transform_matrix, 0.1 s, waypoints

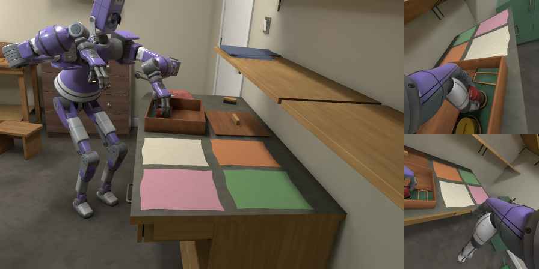R 515 -293 223, 0 0 -100, 100 0 0, 96, tips 15 -12 123, 21 106 124, 4 106 125, -13 107 122. L 596 -5 68, 0 0 -100, -100 8 0, 31, tips 15 -23 124, 23 -69 125, 7 -70 126, -10 -43 56. Base. Camera 1690 -1075 585, -56 73 -38, 77 64 9
right matrix: -0.002 1.000 0.000 0.515 1.000 0.002 -0.003 -0.293 -0.003 0.000 -1.000 0.223; gripper: 0.096; thumb: 0.015 -0.012 0.123; index: 0.021 0.106 0.124; middle: 0.004 0.106 0.125; ring: -0.013 0.107 0.122
left matrix: -0.079 -0.997 0.003 0.596 -0.997 0.079 0.002 -0.005 -0.002 -0.003 -1.000 0.068; gripper: 0.031; thumb: 0.015 -0.023 0.124; index: 0.023 -0.069 0.125; middle: 0.007 -0.070 0.126; ring: -0.010 -0.043 0.056
base: 0.000 0.000 0.000

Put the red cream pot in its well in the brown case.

right matrix: -0.002 1.000 0.000 0.516 1.000 0.002 -0.003 -0.294 -0.003 0.000 -1.000 0.222
left matrix: -0.072 -0.997 0.000 0.597 -0.997 0.072 0.002 -0.005 -0.002 0.000 -1.000 0.060; gripper: 0.017; thumb: 0.016 -0.037 0.121; index: 0.023 -0.063 0.124; middle: 0.006 -0.062 0.123; ring: -0.010 -0.042 0.056
base: 0.000 0.000 0.001
